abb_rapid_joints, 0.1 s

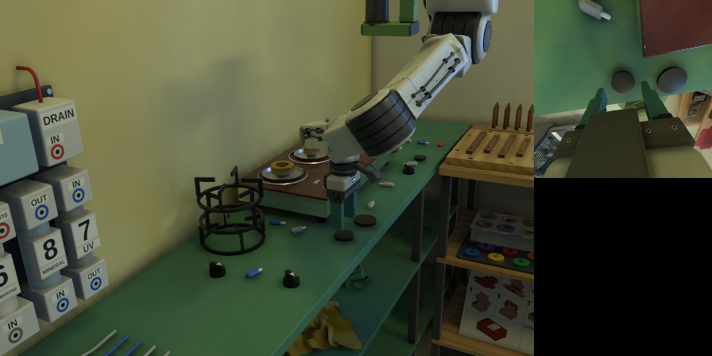R joints -88 78 122 129 -59 -74 -48, 554 101 56, 0 0 -100, -1 -100 0, 63. Torso joints 488. Base. Camera 54 1236 658, 50 -79 -37, -86 -52 -6
MoveAbsJ [-88.2,77.5,122.5,128.8,-58.9,-74.2,-48.2], vmax, fine, tool0;
g_MoveTo 62.9;
Set_torso [487.6];
Set_base [0.0,0.0,0.0];

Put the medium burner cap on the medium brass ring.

MoveAbsJ [-88.3,75.1,125.4,125.8,-55.6,-72.3,-47.3], vmax, fine, tool0;
Set_base [0.1,0.0,0.0];
